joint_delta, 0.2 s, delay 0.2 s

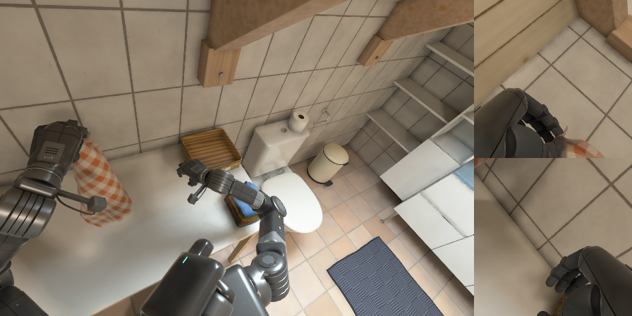R joints 53 42 -32 129 41 -89 32, 484 -168 193, 27 1 -96, 90 34 26, 32, tips 15 23 124, 21 71 126, 4 71 125, -13 72 122, -28 74 109. L joints 89 31 -27 117 47 -86 24, 496 115 510, 72 -21 -66, -55 41 -73, 0, tips 15 -42 123, 21 -56 125, 4 -54 125, -13 -51 122, -27 -52 109. Torso joints 249. Base. Camera 32 69 994, 45 -46 -76, -48 -85 23

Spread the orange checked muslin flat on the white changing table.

R500500500500500500500499t500500500l500499500 L502499499500498499501501t501497499i500502500m500501500r500500500l500500500 B500500500
